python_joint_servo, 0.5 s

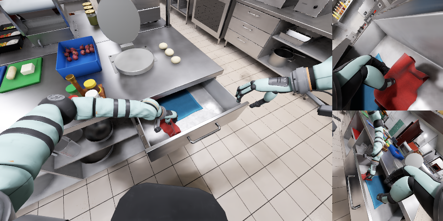R joints 86 97 -79 122 -62 44 126, 435 -219 999, 6 16 -98, 36 91 18, 30, tips 13 18 105, 17 61 105, 3 61 106. L joints 69 40 -86 91 61 -35 32, 492 20 725, 1 -3 -100, -53 85 -3, 2, tips 13 -31 103, 18 -46 105, 3 -46 104. Torso joints 213. Base. Head 6 46. Camera 156 7 1324, 57 7 -82, 10 -100 -2
right.servo_j([1.507, 1.695, -1.379, 2.133, -1.073, 0.766, 2.207])
right.gripper.move(0.030)
right.move_thumb(0.013, 0.018, 0.105)
right.move_index(0.017, 0.061, 0.105)
right.move_middle(0.003, 0.061, 0.106)
left.servo_j([1.210, 0.690, -1.501, 1.588, 1.069, -0.603, 0.563])
left.gripper.move(0.002)
left.move_thumb(0.013, -0.031, 0.103)
left.move_index(0.018, -0.046, 0.105)
left.move_middle(0.003, -0.046, 0.104)
torso.move(0.213)
base.move(0.000, 0.000, 0.000)
head.move(0.098, 0.799)

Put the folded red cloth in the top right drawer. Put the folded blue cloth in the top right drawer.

right.move_thumb(0.013, 0.018, 0.104)
right.move_middle(0.003, 0.061, 0.105)
left.servo_j([1.411, 0.625, -1.598, 1.499, 1.474, -0.843, 0.501])
left.gripper.move(0.000)
left.move_thumb(0.014, -0.044, 0.098)
left.move_index(0.017, -0.038, 0.101)
left.move_middle(0.004, -0.041, 0.102)
head.move(0.100, 0.799)
